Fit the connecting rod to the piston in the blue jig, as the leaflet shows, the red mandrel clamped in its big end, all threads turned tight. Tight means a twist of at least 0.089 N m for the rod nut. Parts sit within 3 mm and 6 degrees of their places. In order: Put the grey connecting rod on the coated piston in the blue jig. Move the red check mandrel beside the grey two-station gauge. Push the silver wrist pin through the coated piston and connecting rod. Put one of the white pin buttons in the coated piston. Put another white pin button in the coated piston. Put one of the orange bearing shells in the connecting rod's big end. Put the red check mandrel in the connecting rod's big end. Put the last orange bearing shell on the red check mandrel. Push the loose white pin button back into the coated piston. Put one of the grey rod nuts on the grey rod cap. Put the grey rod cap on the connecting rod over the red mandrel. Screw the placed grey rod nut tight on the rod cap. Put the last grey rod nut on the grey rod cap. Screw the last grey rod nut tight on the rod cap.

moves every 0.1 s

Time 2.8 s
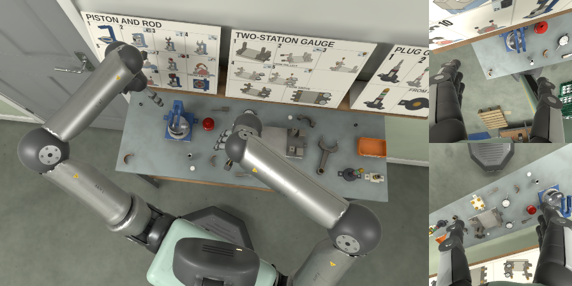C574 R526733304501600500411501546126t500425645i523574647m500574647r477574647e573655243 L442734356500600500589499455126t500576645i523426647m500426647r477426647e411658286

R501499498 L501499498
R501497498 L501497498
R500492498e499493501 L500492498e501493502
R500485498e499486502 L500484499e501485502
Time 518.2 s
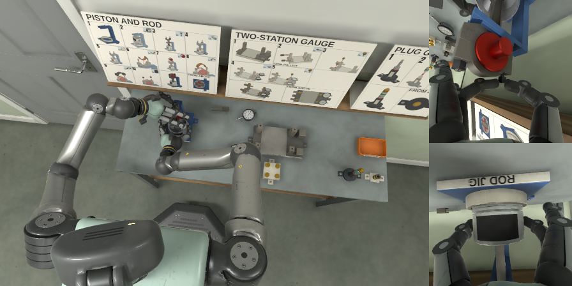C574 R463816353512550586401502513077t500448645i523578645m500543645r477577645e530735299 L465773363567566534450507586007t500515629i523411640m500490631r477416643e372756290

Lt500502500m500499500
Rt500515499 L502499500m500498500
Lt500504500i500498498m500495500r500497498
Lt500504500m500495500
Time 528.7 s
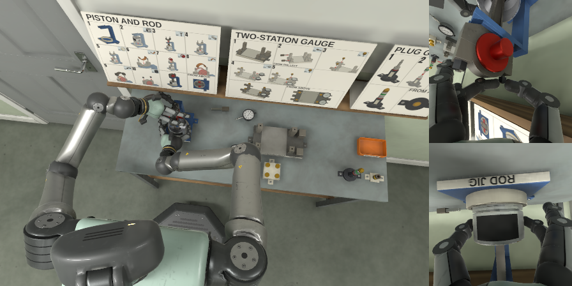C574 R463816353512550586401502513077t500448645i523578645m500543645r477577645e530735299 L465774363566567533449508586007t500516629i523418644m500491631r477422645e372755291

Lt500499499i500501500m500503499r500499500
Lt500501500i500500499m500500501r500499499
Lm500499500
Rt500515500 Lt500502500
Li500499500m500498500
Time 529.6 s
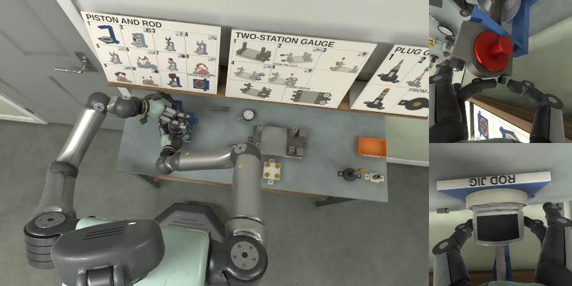C574 R463816353512550586401502513077t500448645i523578645m500543645r477577645e530735299 L466774363566567533449508586016t500520629i523418643m500486631r477421644e372755291

Lt500498500i500487492r500484491
Lt500497500i500484489m500499500r500484490
L501499498500496500500r500487491
L502499498500479501500i500491493r500491493
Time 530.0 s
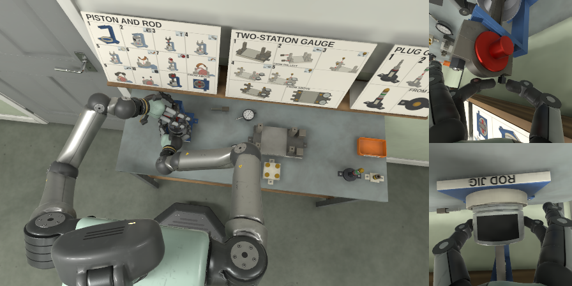C574 R463816353512550586401502513077t500448645i523578645m500543645r477577645e530735299 L466774363565567535447508585015t500518629i523403634m500485631r477404635e372755290

L503499497500462501500r500494495
L504498496501455500500r500496497
L505498496501453500500i500499499
L505498497501453500500
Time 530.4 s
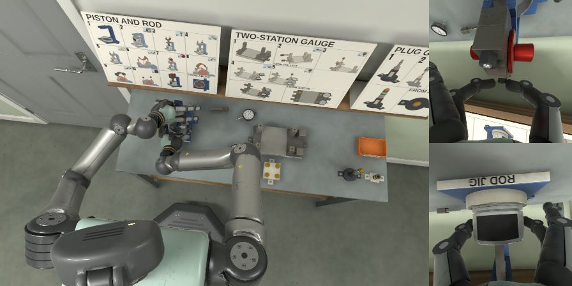C574 R463816353512550586401502513077t500448645i523578645m500543645r477577645e530735299 L466774364527568568405508530015t500517629i523398630m500485631r477398630e381763284

L503498496501457500500
L501499496501474500500i500498498r500499499
hold
Lt500498500
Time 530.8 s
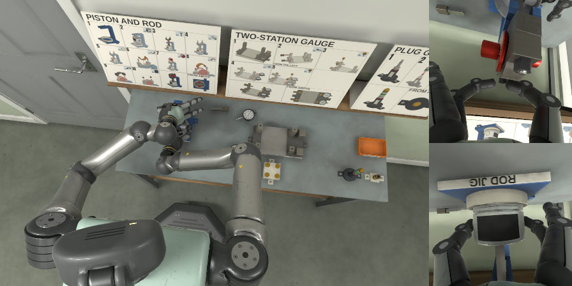C574 R463816353512550586401502513077t500448645i523578645m500543645r477577645e530735299 L466774363505567574400508499015t500517629i523399631m500485631r477399631e386761290

Lr500498498
Lt500499500
Lt500499500i500498498m500502500
Lt500501500m500505500
Lt500501500m500505500r500498498
Lt500501500m500505500
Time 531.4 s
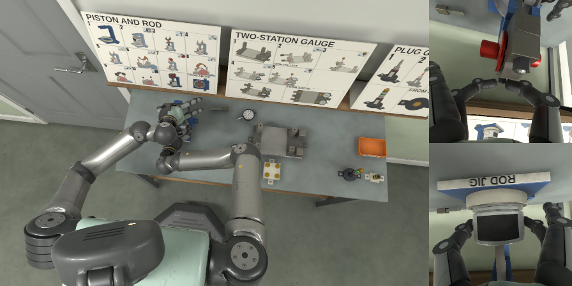C574 R463816353512550586401502513077t500448645i523578645m500543645r477577645e530735299 L466774363505567574400508499011t500517629i523400631m500488631r477399631e386761290

Lt500499500m500506500
Lt500499500m500505500
Lm500501499
Lt500497498i500499499m500504497r500498499
Lt500496498i500501501m500505496r500501500
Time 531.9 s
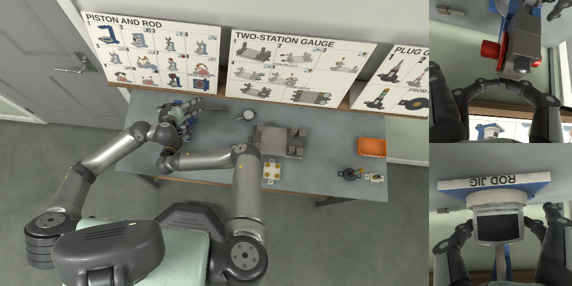C574 R463816353512550586401502513077t500448645i523578645m500543645r477577645e530735299 L466774363505567574400508499008t500517629i523400631m500492631r477400631e386761290

Lt500495498i500502502m500506497r500502502
Li500503502r500506505
Lt500495498i500504503m500507496r500506505
L500499499500502500500t500494497i500504503m500508495r500506505
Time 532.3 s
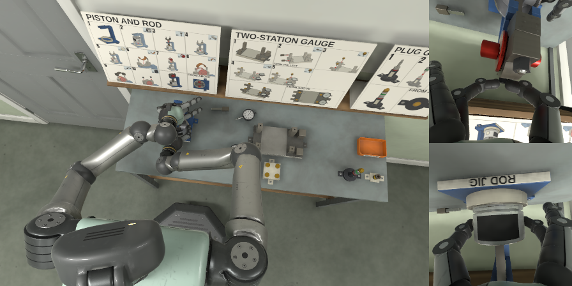C574 R463816353512550586401502513077t500448645i523578645m500543645r477577645e530735299 L466774363505567574400508499007t500516629i523404635m500491631r477404635e386761290

L500500500499514500500i500507505m500509495r500505503
L499500500499528500500t500493496m500510494r500504503
L499500500500534500500i500507504m500511494r500504502e489509482
L499500501500534500500i500506504r500506504
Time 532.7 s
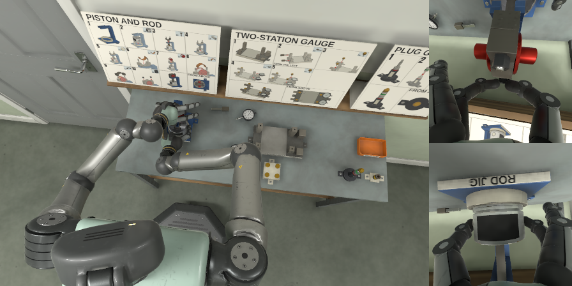C574 R463816353512550586401502513077t500448645i523578645m500543645r477577645e530735299 L466774363529568568406508532007t500516629i523411639m500492631r477409639e383765283

Rt500514500 L499500501500535500500i500506503r500505503
L499500501500535500500i500506503r500506503
Rt500515499 L499500502500536500500
L500500502499532500500i500505502r500504502e482473525
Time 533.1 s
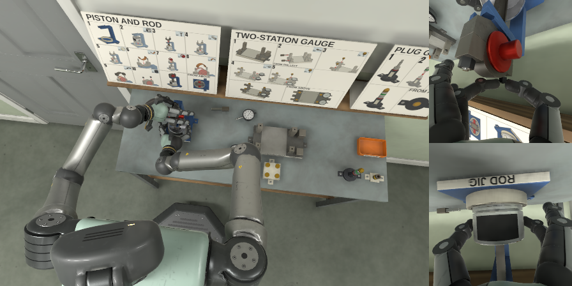C574 R463816353512550586401502513077t500448645i523578645m500543645r477577645e530735298 L466774363556567548430508571007t500516629i523417643m500491631r477416642e375759287

L501500501499520500500i500505502r500505502
Rt500514500 L501500501
hold
Rt500515500
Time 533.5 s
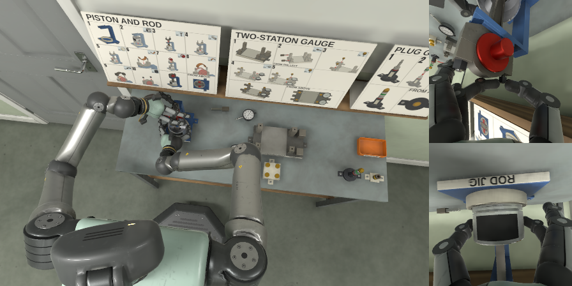C574 R463816353512550586401502513077t500448645i523578645m500543645r477577645e530735299 L466774363566568533449508586007t500516629i523422645m500491631r477421644e372754291

hold
Lt500495498m500508496r500501500
Lt500499499m500503499r500501500
Lt500501500m500499500r500499500
L502500500r500499500
Lt500502500m500499500
Lt500502500m500499500
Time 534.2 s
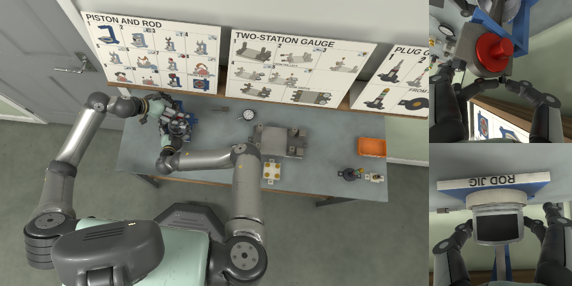C574 R463816353512550586401502513077t500448645i523578645m500543645r477577645e530735299 L466774363566568533449508586009t500517629i523422645m500490631r477421644e372754291

Lt500504500m500497500
Lt500503500m500496501
Lt500501500
Lt500499500m500499500
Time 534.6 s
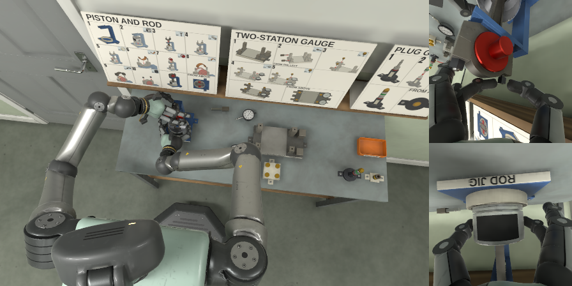C574 R463816353512550586401502513077t500448645i523578645m500543645r477577645e530735299 L466774364566568533449508586015t500520629i523422645m500487631r477421645e372754291

Lt500498500i500488494m500498500r500489494
Lt500498500i500486492r500486492
L501499498501496500500t500498500i500483490r500486492
L502499498500479501500i500485490r500487491
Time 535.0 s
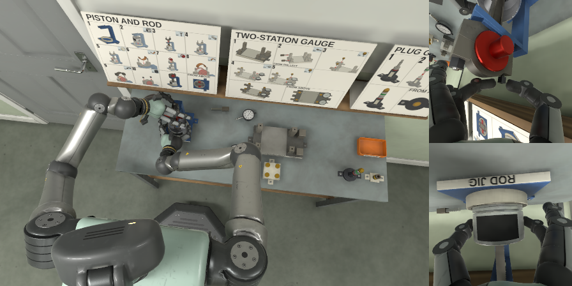C574 R463816353512550586401502513077t500448645i523578645m500543645r477577645e530735299 L466774364563568538443508582015t500518629i523407637m500485631r477408637e372755291

L503500497500463501500i500489492r500489492
L504499496501456500500i500493494
Rt500515499 L504498496501453500500r500495496
L504498497500453500500i500496496
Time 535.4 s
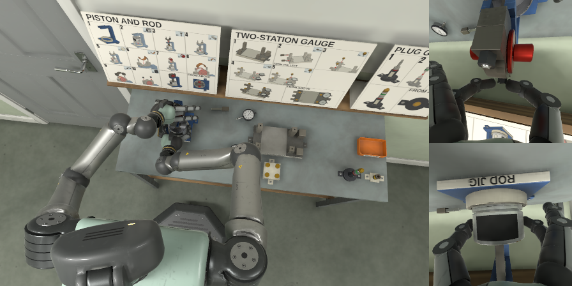C574 R463816353512550586401502513077t500448645i523578645m500543645r477577645e530735299 L466774364534568565408508539015t500517629i523401633m500485631r477398630e380762285

L504498496500457500500i500496496
L502499496501474501500t500499500i500496496
Rt500514500 L501499498501491501500
hold
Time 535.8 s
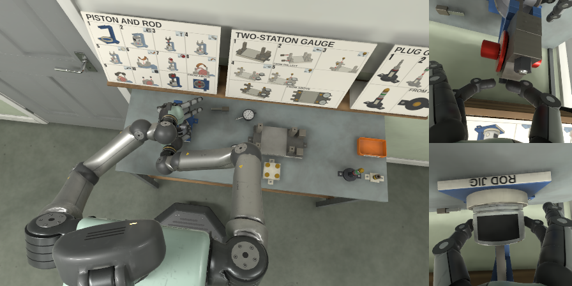C574 R463816353512550586401502513077t500448645i523578645m500543645r477577645e530735299 L466774363505568573400508499015t500517629i523402633m500485631r477398629e388762289

hold
Lt500499500i500496496
Rt500515499
hold
Lt500499500
Li500496496
Rt500514500
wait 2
Rt500515500 Li500496496
hold
Rt500515499 Lt500499500
hold
Li500495495m500501499
Rt500514500 Lt500499500m500505499
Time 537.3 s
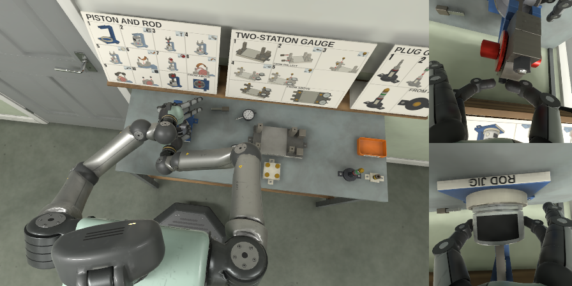C574 R463816353512550586401502513077t500448645i523578645m500543645r477577645e530735299 L466774363505568573400508499014t500517629i523403634m500485631r477398629e388762289

L500499498t500500499m500506500
Lt500501500m500505500
Rt500515500 Lt500501500m500505500
Rt500515499 Lt500500501m500505500
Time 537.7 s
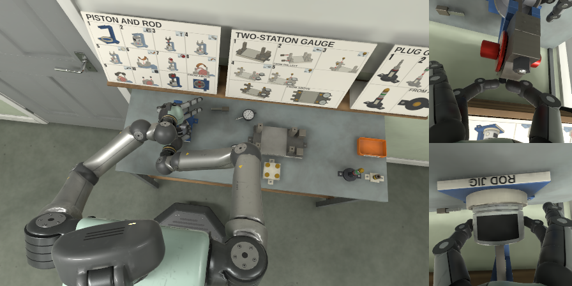C574 R463816353512550586401502513077t500448645i523578645m500543645r477577645e530735299 L466774363505568573400508499008t500517629i523402633m500491631r477398629e388762289

Lm500505500
Lt500497499i500496496m500503498
Lt500496497i500498498m500504496r500503502
Rt500514500 Lt500494497i500499499m500506496r500504504
Li500501500r500505504
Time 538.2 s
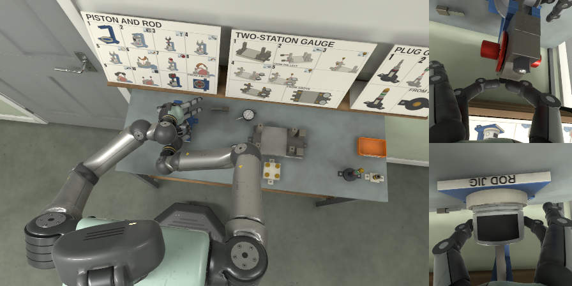C574 R463816353512550586401502512077t500448645i523578645m500543645r477577645e530735299 L466774363505568573400508499007t500517629i523404635m500492631r477400632e388762289

Lt500494498i500501500m500508496r500506505
Li500501501m500509495r500506505
L500499499500510500500t500493497i500500499m500510494r500506505
Rt500515499 L499499500500524500500i500500499m500511494r500505504
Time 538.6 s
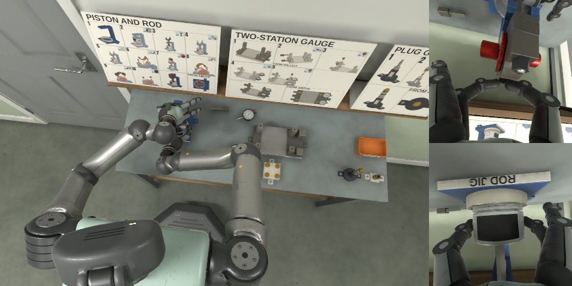C574 R463816353512550586401502513077t500448645i523578645m500543645r477577645e530735299 L466774363509568573400508505007t500516629i523408638m500492631r477406636e387763288

L498500500500533500500t500492496i500501501m500512493r500503502e482505485
L498500500500535500500i500507504r500502501
Rt500514500 L499500501499535500500
L499500502499534500500i500503502r500501500
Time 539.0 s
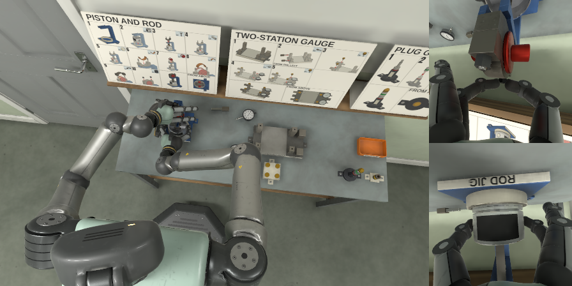C574 R463816353512550586401502513077t500448645i523578645m500543645r477577645e530735299 L466774363543568560415508552007t500516629i523414642m500491631r477413641e379763284

L499500502500535500500
Rt500515500 L500500502500535500500e480474522
L500500501499525500500e484475520
Rt500515499 L501500501499510500500
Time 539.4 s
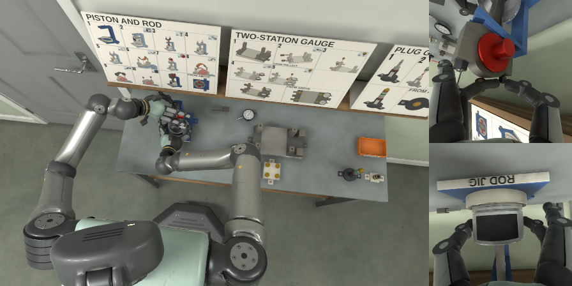C574 R463816353512550586401502513077t500448645i523578645m500543645r477577645e530735298 L465774363565568534447508585007t500516629i523413642m500491631r477416643e371753292

L502500500500503500500
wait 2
Rt500514500
hold
Lt500495497i500499499m500509495r500496497
Rt500515500 Lt500498499i500499500m500503498r500498499
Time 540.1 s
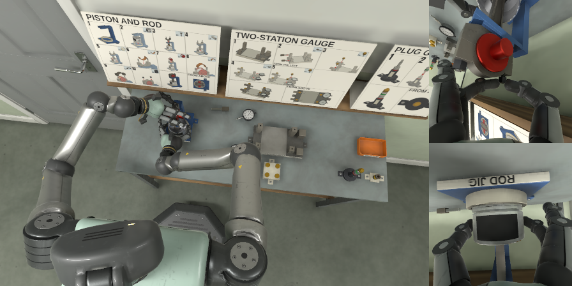C574 R463816353512550586401502513077t500448645i523578645m500543645r477577645e530735299 L465774363566568532450508586007t500516629i523414642m500491631r477417644e370752292

Lt500501500m500499500r500499500
hold
Lt500502500
Lt500502500m500499500
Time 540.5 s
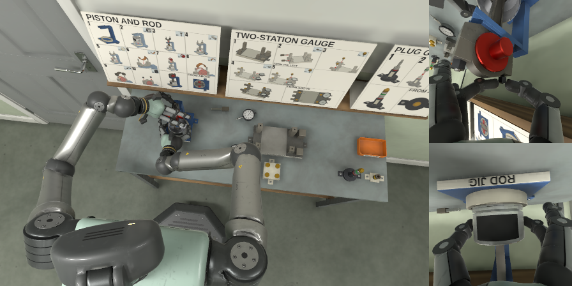C574 R463816353512550586401502513077t500448645i523578645m500543645r477577645e530735299 L466774363566568532450508586009t500517629i523413641m500490631r477416643e370752292

Rt500515499 Lt500504500i500498499m500496500r500497498
Lm500495500
Lm500495500
Rt500514500 Lt500499500i500495497r500493496
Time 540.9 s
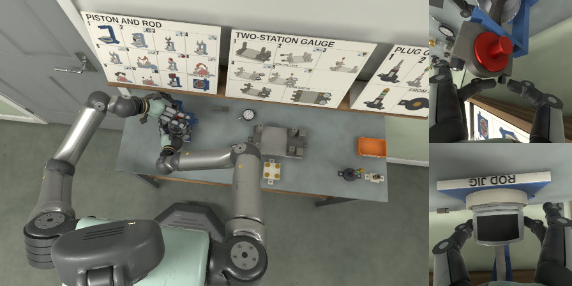C574 R463816353512550586401502513077t500448645i523578645m500543645r477577645e530735299 L466774363566568532450508586017t500520629i523411640m500485631r477414641e370752292

Lt500498500i500493495m500499500r500489492
Lt500497500i500495496r500489492
Rt500515500 L500499498500496500500i500491493r500491493
L501500498500480500500i500492493r500493494
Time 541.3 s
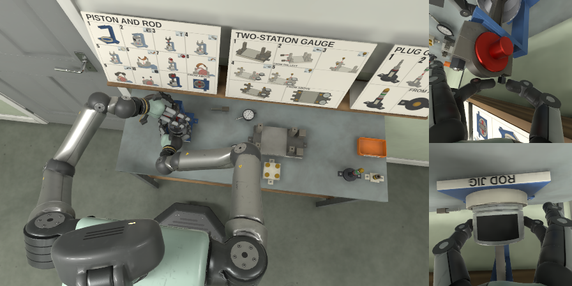C574 R463816353512550586401502513077t500448645i523578645m500543645r477577645e530735299 L465774364564568536444508582015t500517629i523403634m500485631r477402633e370753292

Rt500515499 L503499497500463500500i500493494
L505498496500456500500r500496497
L505498496501454500500i500496496
L505498497501453500500
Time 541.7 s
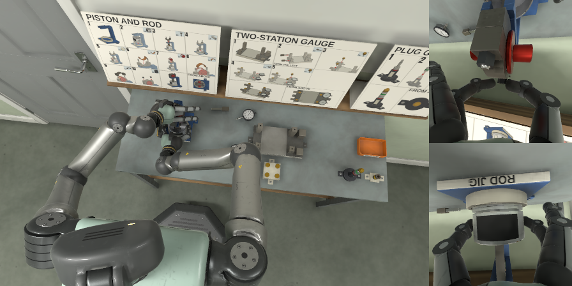C574 R463816353512550586401502513077t500448645i523578645m500543645r477577645e530735299 L466774364529568567406509532015t500517629i523400632m500485631r477397629e378761287

Rt500514500 L504498497500456500500
L502498497500472501500i500497498
L501498497501489501500
Li500497497
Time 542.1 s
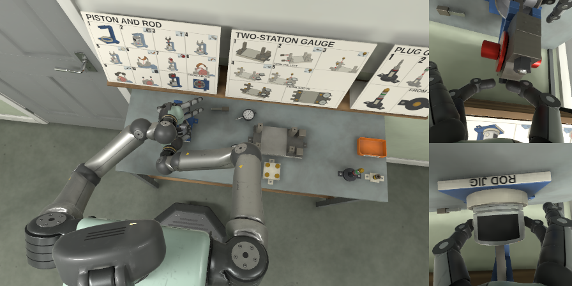C574 R463816353512550586401502513077t500448645i523578645m500543645r477577645e530735299 L466774363505568573400509499015t500517629i523399630m500485631r477397629e389763288

Rt500515500 Lt500499499
Li500499499
Rt500515499 Lt500498500m500503500
Lt500495500m500506499
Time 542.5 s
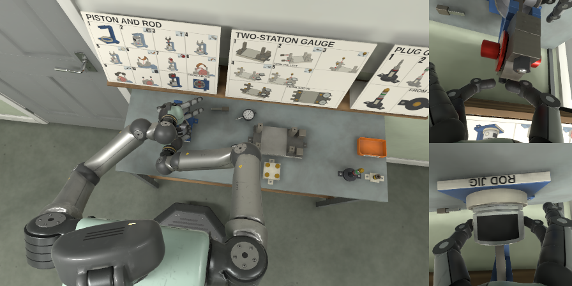C574 R463816353512550586401502513077t500448645i523578645m500543645r477577645e530735298 L466774363505568573400509499013t500516629i523397629m500486631r477397629e389762289

hold
Lt500501500m500505500
Rt500514500 Lm500505500
Lt500499499m500502499
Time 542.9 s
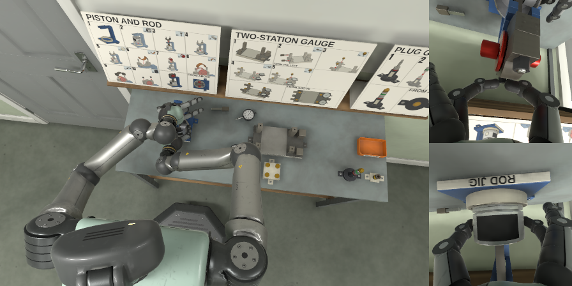C574 R463816353512550586401502513077t500448645i523578645m500543645r477577645e530735299 L466774363505568573400509499008t500516629i523397629m500491631r477397629e389762289

Lt500495498i500504503m500504497r500503502
Rt500515500 Lt500492496i500506505m500507494r500506505
Li500506505m500508494r500506505
Lt500492496i500506505m500510494r500506505
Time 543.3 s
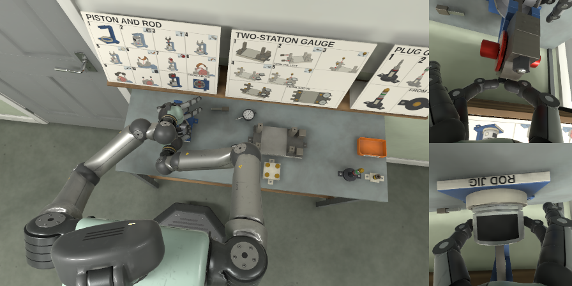C574 R463816353512550586401502513077t500448645i523578645m500543645r477577645e530735299 L466774363505568573400509499007t500515629i523403633m500490631r477403634e389762289

Rt500515499 Li500506505r500506505
Li500507505r500507505
L501499499500504500500i500507504r500507505
Rt500514500 L500500499500516500500i500507504r500506504
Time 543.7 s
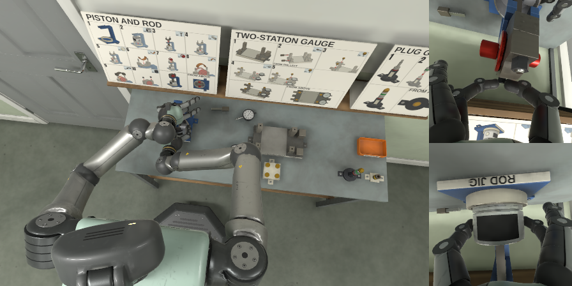C574 R463816353512550586401502513077t500448645i523578645m500543645r477577645e530735299 L466774363506568573400509501007t500515629i523410639m500490631r477409639e389762288

L499500500500529500500i500507504r500506504
L499500500500534500500i500507504
L499500500499535500500i500507504
Rt500515499 L499500501499535500500i500506503r500501500
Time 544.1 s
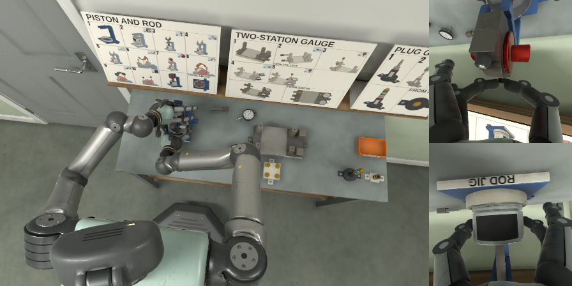C574 R463816353512550586401502513077t500448645i523578645m500543645r477577645e530735298 L466774363542568560414509551007t500515629i523418643m500490631r477415642e379762286

L499501501500536500500
L500501502500535500500
L500500501499532500500t500493497i500502501r500503501
Rt500514500 L501500501499519500500r500504502
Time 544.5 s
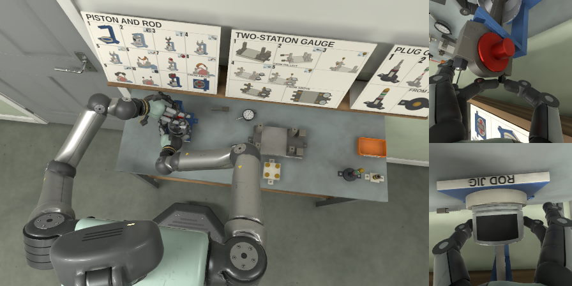C574 R463816353512550586401502513077t500448645i523578645m500543645r477577645e530735298 L465774363564568536444509583007t500515629i523421645m500490631r477416642e371754291

L502500500500507500500
Lm500511493r500505502
Rt500515500
hold
Lt500495498m500508496
Rt500515499 Lt500499500m500502499r500499500
Lt500501500m500499500r500498499
hold
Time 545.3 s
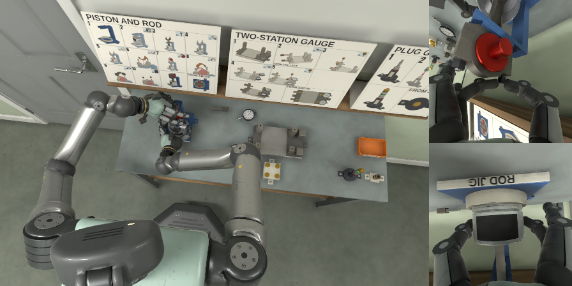C574 R463816353512550586401502513077t500448645i523578645m500543645r477577645e530735299 L465774363566568532450509586007t500515629i523422645m500490631r477422645e371753292

Rt500514500 Lt500502500m500499500
Lt500502500m500498500
Lt500503500m500497500
Lt500503500m500497500
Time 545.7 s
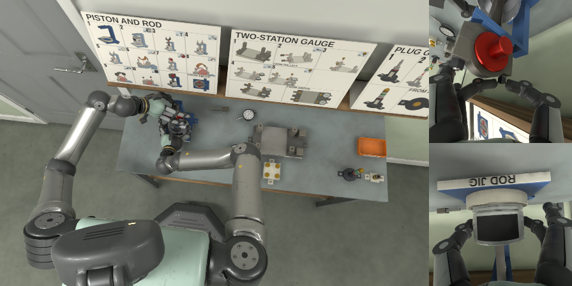C574 R463816353512550586401502513077t500448645i523578645m500543645r477577645e530735298 L466774363566568532450509586011t500517629i523422645m500488631r477421644e371753292

Rt500515500
Rt500515499 Lt500501500i500490495m500498500r500491495
Lt500499500i500486492r500487493
Lt500498500i500486492r500482489
Rt500514500 L501499498500495500500i500487491r500486490
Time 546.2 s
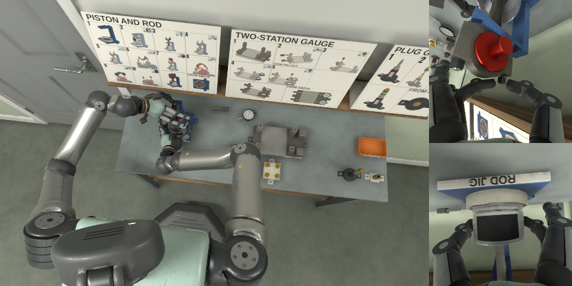C574 R463816353512550586401502513077t500448645i523578645m500543645r477577645e530735299 L466774363566568532450509586015t500518629i523411639m500485631r477409638e371753292

L502500498500478500500i500488491r500490492
L503499496500462500500i500490492r500494495
L504498495500455500500r500496497
Rt500515500 L504498497501454500500
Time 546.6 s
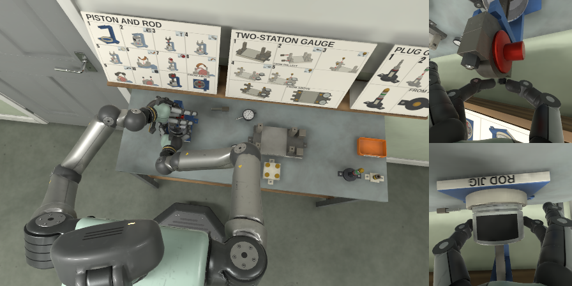C574 R463816353512550586401502513077t500448645i523578645m500543645r477577645e530735299 L466774363544569558416510553014t500517629i523399630m500485631r477399630e376759287

Rt500515499 L504498498501453500500
L504498497500458500500
L502498497501475501500
L501498497501491501500
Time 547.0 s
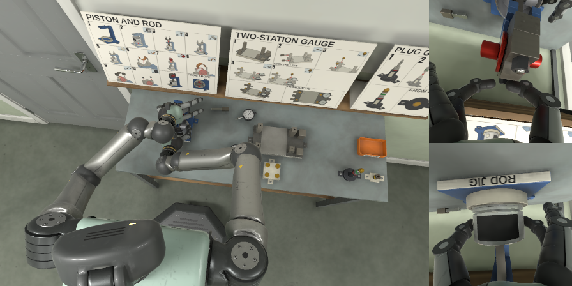C574 R463816353512550586401502513077t500448645i523578645m500543645r477577645e530735299 L466774363507569572400510500015t500517629i523398629m500485631r477398629e389763288

Rt500514500
hold
hold
Lt500499500m500501500
Rt500515500 Lt500495500m500505500
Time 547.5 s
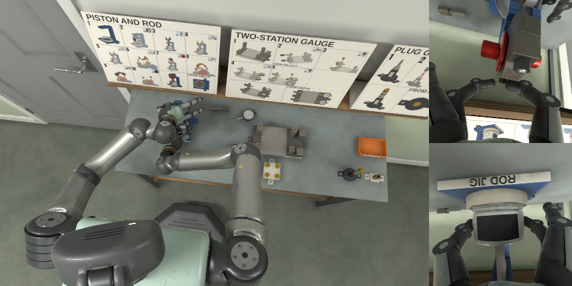C574 R463816353512550586401502513077t500448645i523578645m500543645r477577645e530735299 L466774363506568573400509499014t500517629i523398629m500485631r477398629e390763288

hold
Rt500515499 Lt500501500m500505500
Lt500501500m500505500
Lm500505500
